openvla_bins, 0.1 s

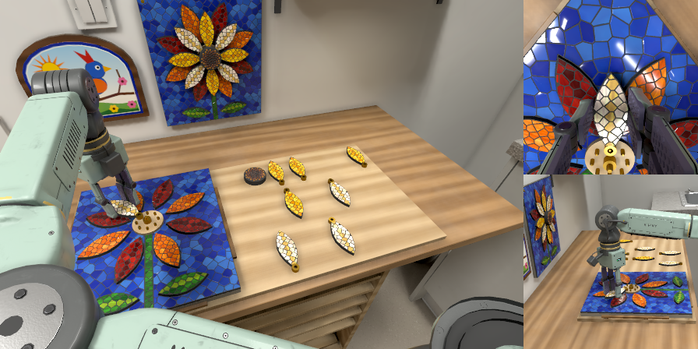R -303 60 593, 0 76 65, 46 -58 68, 36. Base. Camera 485, 1 -76 -65

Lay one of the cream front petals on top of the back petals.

128 129 128 128 128 128 108 128 128 128
